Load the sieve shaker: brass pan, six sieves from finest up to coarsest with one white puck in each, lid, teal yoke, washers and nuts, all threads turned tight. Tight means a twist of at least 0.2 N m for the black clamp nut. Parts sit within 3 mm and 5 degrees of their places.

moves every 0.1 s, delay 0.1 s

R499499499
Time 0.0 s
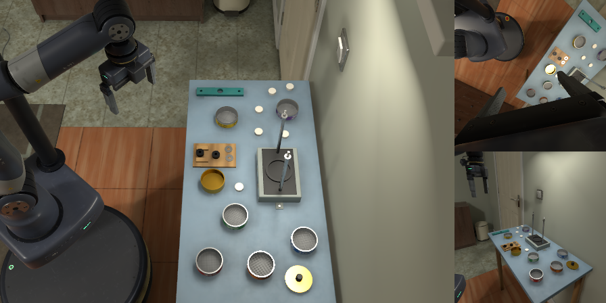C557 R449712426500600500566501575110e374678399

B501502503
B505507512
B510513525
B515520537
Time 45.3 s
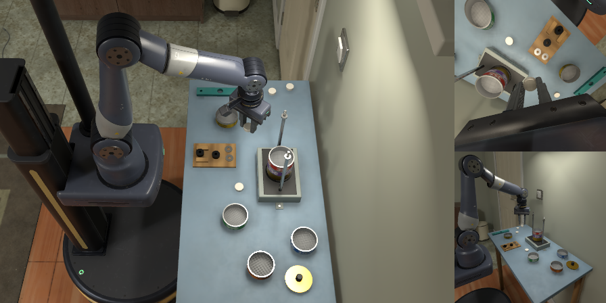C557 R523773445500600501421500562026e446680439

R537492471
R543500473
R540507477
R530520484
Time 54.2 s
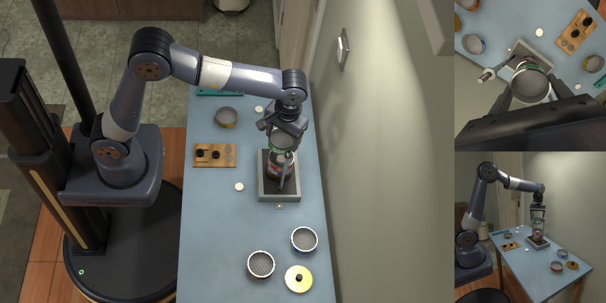C557 R545772431500600500421500562075e466688436

R500526499
R499513499
R499504500
R499500500
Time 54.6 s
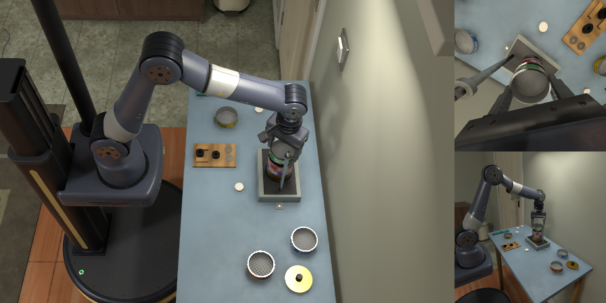C557 R545782431500600500421500562075e468689436

hold
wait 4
R499501499
R499502499
R499503499
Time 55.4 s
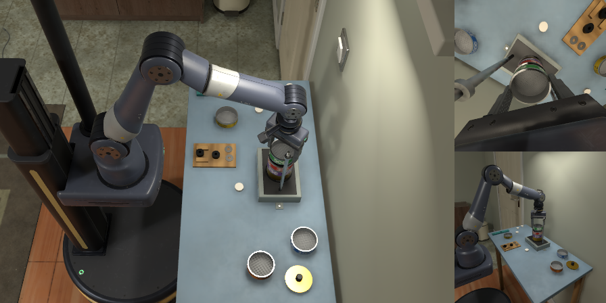C557 R545782431500600500421500562075e469689436

R499503500
R499504500
R499504500
R499503499
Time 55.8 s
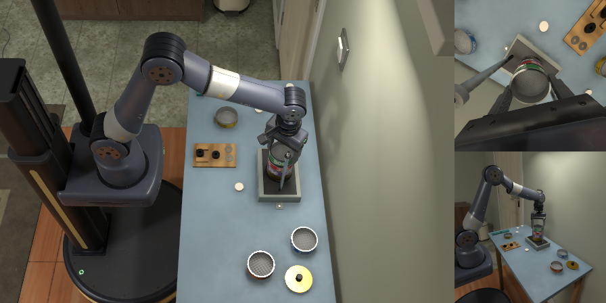C557 R545784431500600500421500562075e469690436

R499503499
hold
hold
R499500500500500500515
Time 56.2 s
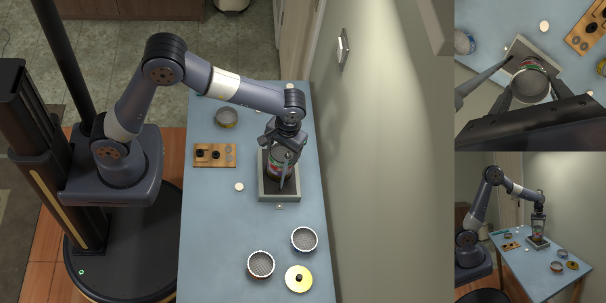C557 R545785431500600500421500562075e470690435

hold
hold
hold
R499498500
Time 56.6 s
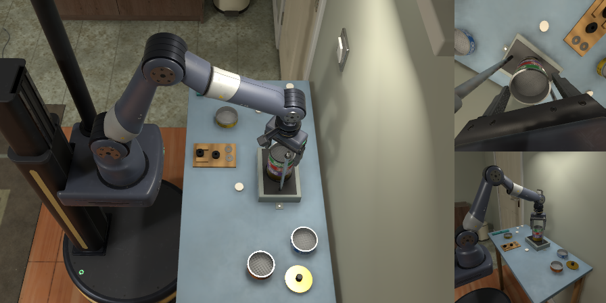C557 R545785431500600500421500562090e470690435

R499492500
R499483500
R495471503
R490462508
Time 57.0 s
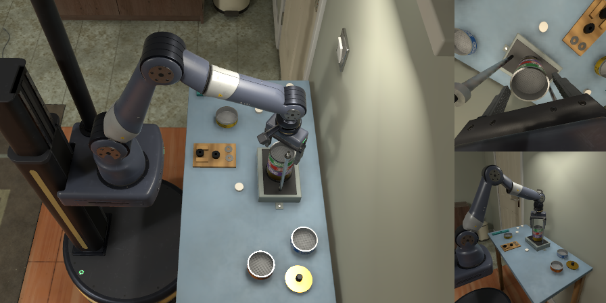C557 R545780431500600500421500562090e466688436

R479468518
R470479526
R464489532
R463497533
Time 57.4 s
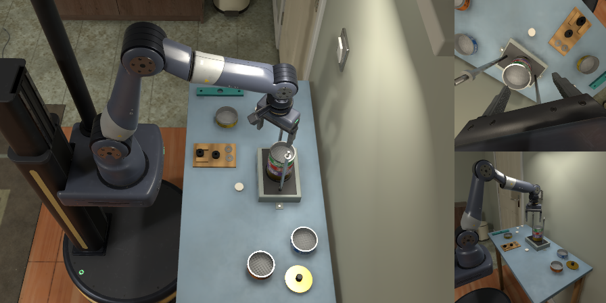C557 R535768440500600500421501562090e453682439

R464503537
R470507540
R479514543
R489520544
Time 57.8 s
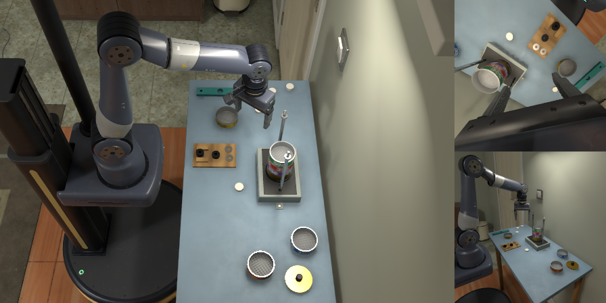C557 R521770457501600499421501562090e444680443

R501525543
R510529541
R516530538
R519531537
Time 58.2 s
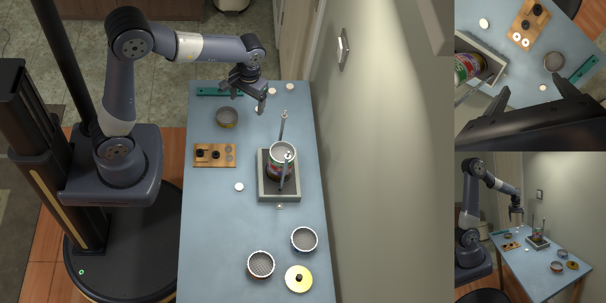C557 R522782476500600499421501562090e455684451

R520531535
R519530535
R518532532
R515533526
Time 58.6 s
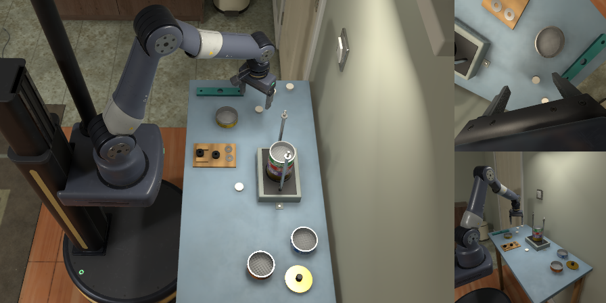C557 R531796492500600499421500562090e469693462

R509527515
R503519505
R501509501
hold
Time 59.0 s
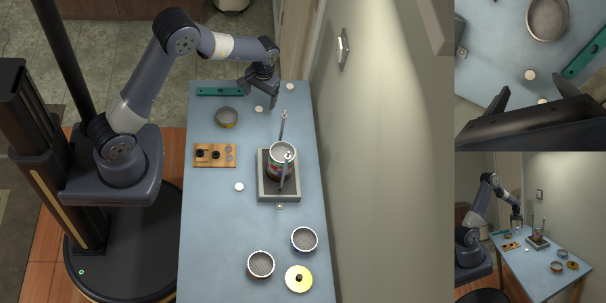C557 R534806498500600499421500562090e474698466

R499500499
hold
R499500499500500500460
R500504499500500500460
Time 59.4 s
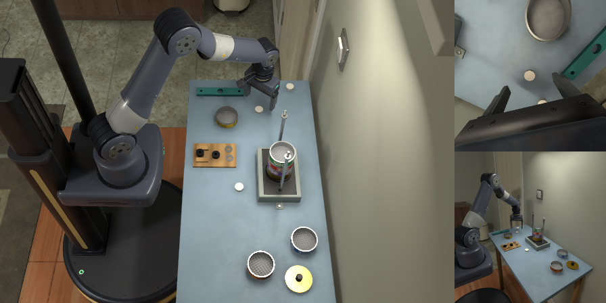C557 R534807498500600500421500562090e474698466

R500511499500500500460
R500519498500500500460
R499524498501500500460
R499520499501500500460
